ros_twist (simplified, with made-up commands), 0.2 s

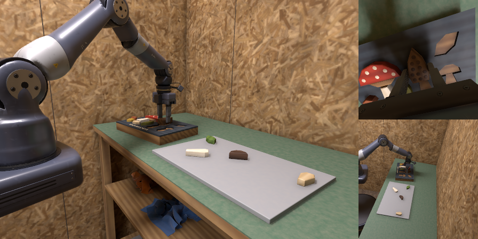R 639 84 67, 0 0 -100, -10 -99 0, 44. Camera -89 -609 286, 75 62 -22, 64 -77 0

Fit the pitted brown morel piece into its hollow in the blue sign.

twist: {linear: {x: -0.001, y: -0.002, z: -0.031}, angular: {x: 0.00, y: 0.00, z: 0.00}}
gripper: {position: 0.036}
